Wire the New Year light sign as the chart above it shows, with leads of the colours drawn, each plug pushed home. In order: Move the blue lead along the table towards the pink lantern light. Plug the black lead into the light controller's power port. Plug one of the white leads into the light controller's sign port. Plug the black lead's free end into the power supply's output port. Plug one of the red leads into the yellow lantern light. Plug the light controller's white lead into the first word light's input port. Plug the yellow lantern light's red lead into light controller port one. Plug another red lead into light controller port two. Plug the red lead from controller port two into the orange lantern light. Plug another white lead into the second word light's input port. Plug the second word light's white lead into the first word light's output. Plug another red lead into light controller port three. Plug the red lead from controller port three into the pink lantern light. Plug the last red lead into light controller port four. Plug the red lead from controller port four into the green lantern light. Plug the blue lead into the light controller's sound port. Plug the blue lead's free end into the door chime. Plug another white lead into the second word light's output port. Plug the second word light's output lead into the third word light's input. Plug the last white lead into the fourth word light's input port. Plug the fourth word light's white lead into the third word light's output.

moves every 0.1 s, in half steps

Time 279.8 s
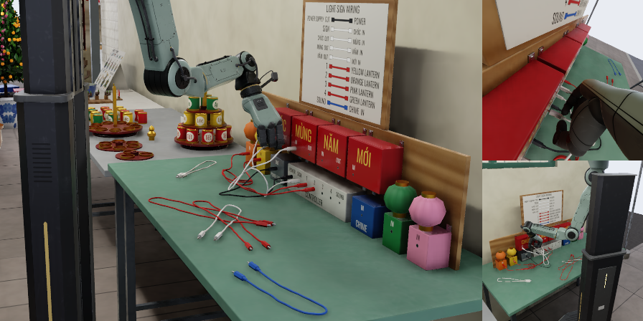C513 R525602732515596524538517409003t522539629i524572631m508552589r487549580e453544673

Rt500502500i500495500
Ri500495500
Rt500503500i501495500
Rt500504500i501495500
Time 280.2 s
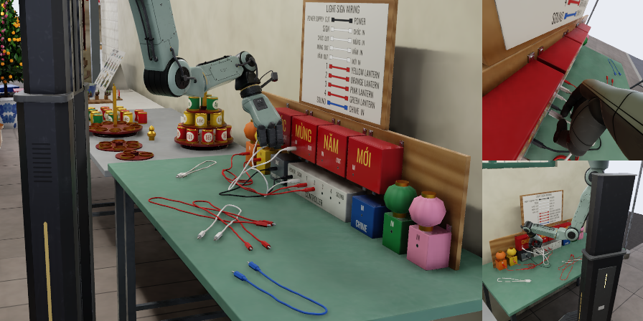C513 R525602732515596524538517409000t522542629i525566631m508552589r487549580e453544673

Rt500505500i500499500
Rt500503498i500496498
Rt501511493i502488492m500500497r500500497
Rt503518488i504481487m500500496r500500496
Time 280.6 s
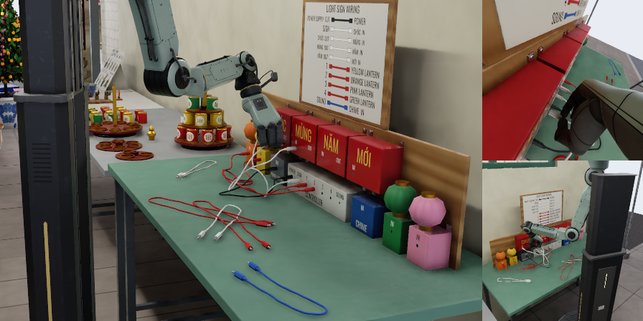C513 R524602732515596524538517409000t522544628i525564630m508552587r487549578e453544673

Rt503520488i504481487m500500496
R500500502i504481487m500500496r500500497
Rt503520488i504480487m500500496r500500497
Rt503521488m500500496r500500497
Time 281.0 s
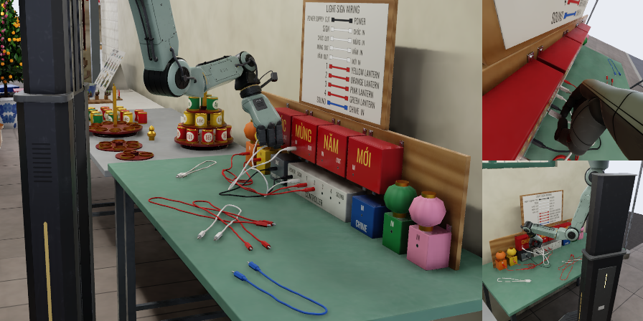C513 R524602732515596524537517409000t522545629i525564631m508552582r487549574e453544673

Rm500500496r500501497
Rt503521487i504479486m500500496r500501497
R502498502
R504496499t503521487m500501498r500501497
